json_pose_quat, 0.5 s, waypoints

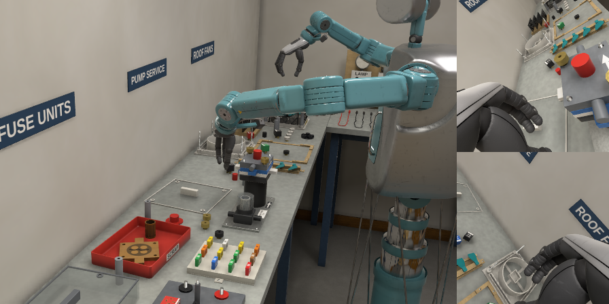R 473 -339 345, 0 0 -100, 97 26 0, 36, tips 14 21 124, 24 72 125, 6 73 125. L 567 244 165, 0 -1 -100, -51 86 -1, 31, tips 15 -23 124, 24 -70 125, 7 -70 126. Base. Camera 190 1695 699, 23 -92 -32, -97 -26 4
{"right": {"position": [0.473, -0.339, 0.345], "rotation": [0.003, 0.609, 0.793, 0.001], "gripper": 0.036, "thumb": [0.014, 0.021, 0.124], "index": [0.024, 0.072, 0.125], "middle": [0.006, 0.073, 0.125]}, "left": {"position": [0.567, 0.244, 0.165], "rotation": [0.001, 0.263, -0.965, 0.005], "gripper": 0.031, "thumb": [0.015, -0.023, 0.124], "index": [0.024, -0.070, 0.125], "middle": [0.007, -0.070, 0.126]}, "base": [0.000, 0.000, 0.000]}

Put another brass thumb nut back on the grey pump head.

{"right": {"thumb": [0.015, 0.021, 0.124], "index": [0.024, 0.073, 0.125]}, "left": {"position": [0.599, 0.317, 0.054], "rotation": [-0.003, 0.457, -0.890, 0.003], "gripper": 0.032, "thumb": [0.014, -0.023, 0.124]}}
